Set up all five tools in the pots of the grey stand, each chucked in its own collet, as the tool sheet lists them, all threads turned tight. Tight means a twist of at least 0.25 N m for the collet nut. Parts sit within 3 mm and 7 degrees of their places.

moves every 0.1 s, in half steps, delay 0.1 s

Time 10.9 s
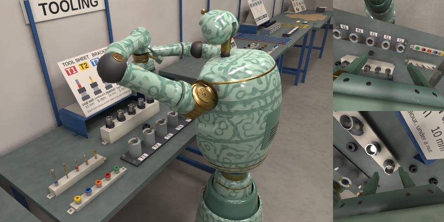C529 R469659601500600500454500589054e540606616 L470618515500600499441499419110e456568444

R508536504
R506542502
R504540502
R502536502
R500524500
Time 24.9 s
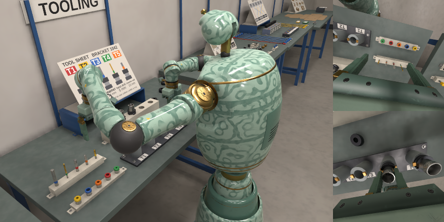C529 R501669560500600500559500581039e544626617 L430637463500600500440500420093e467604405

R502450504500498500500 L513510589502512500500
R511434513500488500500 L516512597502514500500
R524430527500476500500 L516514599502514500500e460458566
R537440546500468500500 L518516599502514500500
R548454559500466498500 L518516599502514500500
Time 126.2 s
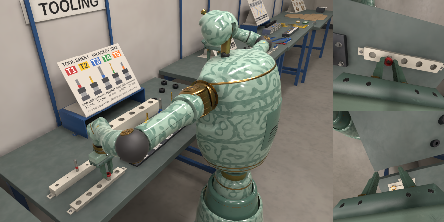C529 R567636646500600500423500564055e632605626 L432685457500600499441500420024e472609400

L520426537
R500500500 L531428554
L538434566
L542440572
L543444576
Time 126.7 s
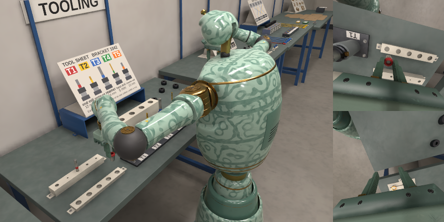C529 R567636646500600500423500564055e632605626 L439664470500600500440499420024e467608405

L545446577e447494557
L545450579
L545458579
L545470575
L533492556
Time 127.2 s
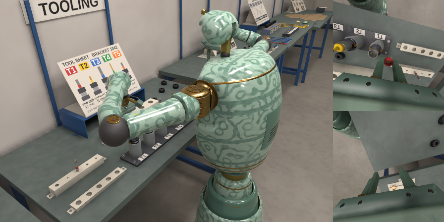C529 R567636646500600500423500563055e632605626 L451651492499600499440499420024e453606423

L522514535502498498500
L511516513
hold
L500498500
hold
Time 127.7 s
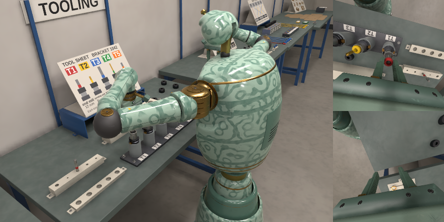C529 R567636646500600500423500563055e632605626 L455652499500600500441500419024e451607427

L500502500
L502514498
L504524498
L502530498
L502532500
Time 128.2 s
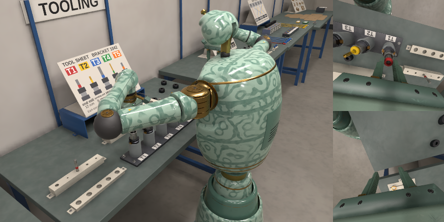C529 R567636646500600500423500564055e633605626 L455656499500600500441500419024e451609427

L500526500
L500516500
L500506500
hold
hold
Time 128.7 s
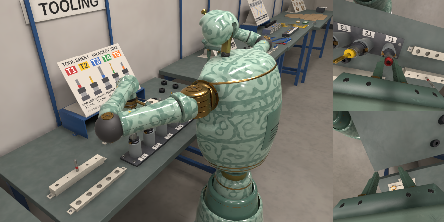C529 R567636646500600500423500563055e633605626 L456661499500600500441500419024e451610427

L500506498500502500514
hold
hold
hold
L496488498
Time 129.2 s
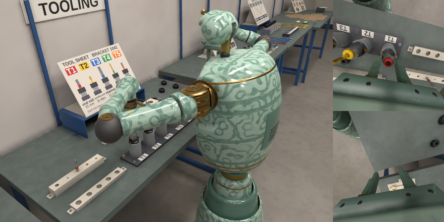C529 R567636646500600500423500564055e632605626 L455662499500600500440500420038e451611427

L488468493
L465466480500500500492
L434482462
L413498449
L407506447
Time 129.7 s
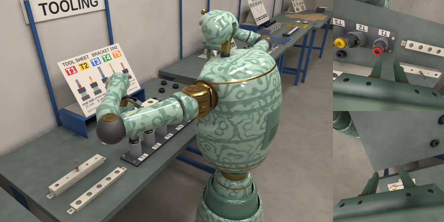C529 R567636646500600500423500564055e633605626 L442656491501600500440500420030e455609420

L405510448
L407514447
L407514447
L405516448498500504500
L407518449
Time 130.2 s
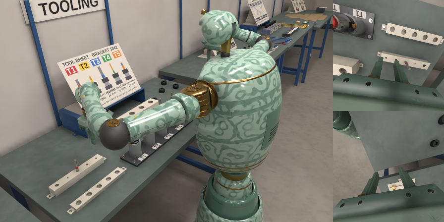C529 R567636646500600500423500564055e633605626 L416660476501600500440500420030e457610417

L409522449
L423526456
L448530471
L473524486
L490510495
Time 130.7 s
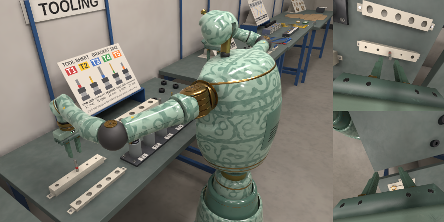C529 R567636646500600500423500564055e633605626 L400667467501600500440500420030e455613420

hold
L500500500
hold
L500512500
L500532500
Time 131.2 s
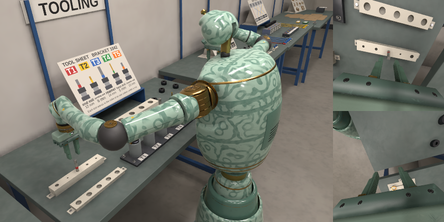C529 R567636646500600500423500564055e633605626 L399668467500600500440500420030e455613420

L500544500
L500546498
L502534498
hold
hold
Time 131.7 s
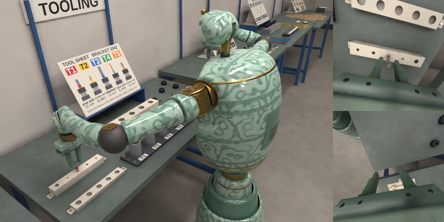C529 R567636646500600500423500564055e632605626 L399678466500600500440500420030e455616421

L500500500
L500500500502500500470
hold
hold
hold
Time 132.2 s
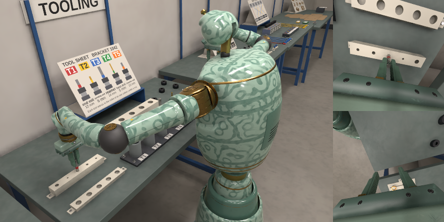C529 R567636646500600500423500564055e632605626 L399678466500600500440500420011e455616420

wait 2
L500474500
L504448502
L525438513
L550440527
L568446538
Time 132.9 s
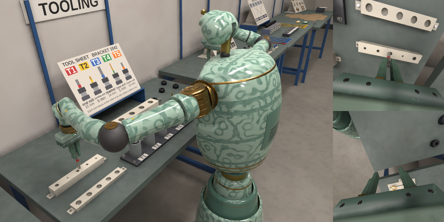C529 R567636646500600500423500564055e632605626 L402668468499600500440500420011e456614419

L581450545
L587452547
L587452547e498480502
L589452547
L589454547
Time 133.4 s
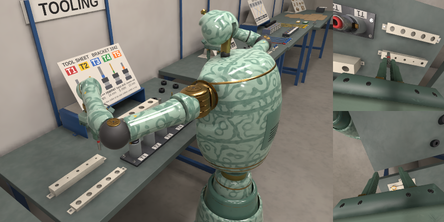C529 R567636646500600500423500564055e633605626 L427652482499600500440499420011e457608416

L587456549
L587456549500500496500
L587458547
L585464545
L564484534
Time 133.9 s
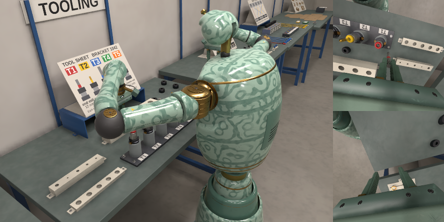C529 R567636646500600500423500564055e633605626 L448642494499600500440500420011e453604422

L543502523
L523506511
hold
hold
hold
L500508502
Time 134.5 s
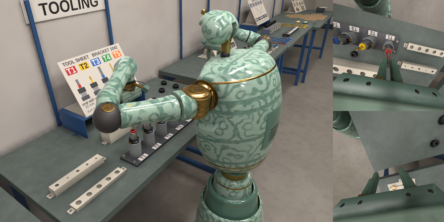C529 R567636646500600500423500563055e633605626 L456641499500600500440500420011e451602428

L500516504
L500518504
L500520500
L502528500
L502536500
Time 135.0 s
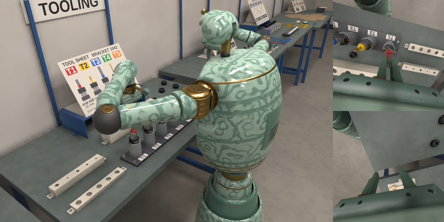C529 R567636646500600500423500564055e633605626 L455646499500600500440500420011e450604428

L500530500
L500520500
hold
hold
hold
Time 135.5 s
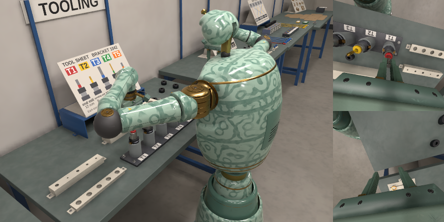C529 R567636646500600500423500564055e633605626 L455652499499600500440500420011e450607427

L500506500500500498519
hold
hold
hold
L502484498
